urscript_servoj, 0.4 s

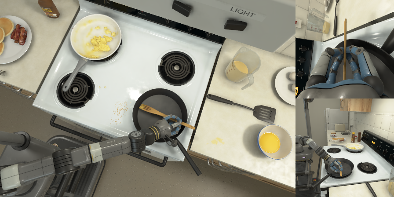R joints -36 72 31 -143 -18 -25, 597 472 62, 59 66 -46, -51 -13 -85, 4, tips 0 -8 123, 10 0 122, 0 9 122, -8 0 122. Torso joints 183. Camera 518 264 1101, -8 24 -97, 94 34 1
servoj([-0.6270, 1.2645, 0.5345, -2.4886, -0.3145, -0.4359])
rq_move(247)
set_thumb([0.000, -0.008, 0.123])
set_index([0.010, 0.000, 0.122])
set_middle([0.000, 0.009, 0.122])
set_ring([-0.008, 0.000, 0.122])
set_torso([0.183])

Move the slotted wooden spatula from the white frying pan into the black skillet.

servoj([-0.6267, 1.2624, 0.5389, -2.4839, -0.3130, -0.4410])
rq_move(231)
set_thumb([0.000, -0.013, 0.123])
set_index([0.015, 0.000, 0.123])
set_middle([0.000, 0.014, 0.123])
set_ring([-0.014, 0.000, 0.123])
